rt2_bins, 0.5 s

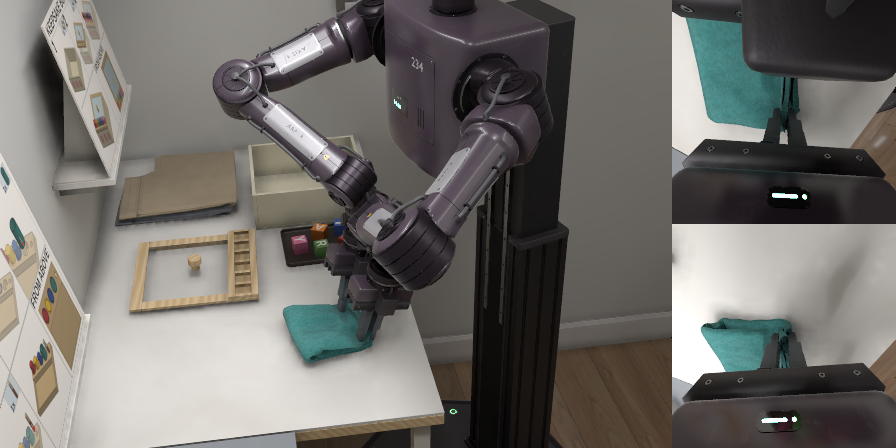R 263 -26 18, 28 7 -96, -96 6 -28, 12. L 269 72 18, 26 -11 -96, -96 6 -27, 9. Base. Camera 827 1320 1096, -32 -79 -52, -91 41 -5

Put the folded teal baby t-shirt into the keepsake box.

0 129 128 128 128 128 128 238 128 128 128 128 127 128 239 128 128 128
